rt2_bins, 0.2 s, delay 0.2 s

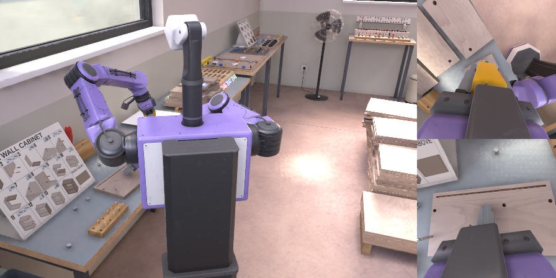R 483 242 836, 33 60 -73, 88 -48 0, 0. L 575 122 1023, 8 -25 -97, -96 -29 0, 46. Base. Camera -989 126 1663, 89 -15 -42, -16 -99 1

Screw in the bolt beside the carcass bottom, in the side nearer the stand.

0 128 128 128 128 128 128 255 129 129 128 128 128 128 156 128 128 128
